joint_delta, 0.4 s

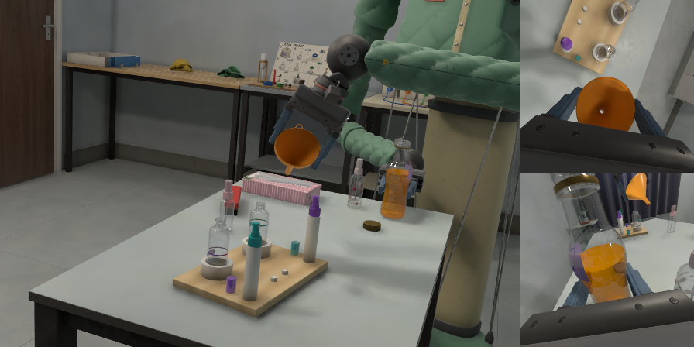R joints -13 23 -55 118 107 37 77, 443 74 72, 92 36 -14, 36 -93 0, 58. L joints 57 34 -70 100 56 -71 87, 819 45 207, 31 -28 -91, 37 -84 39, 88. Torso joints 796. Base. Camera 1727 756 449, -73 -64 -25, -67 73 9

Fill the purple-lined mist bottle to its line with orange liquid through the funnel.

R500500500502503501496496 L558494476403543630122498 T499 B500500500
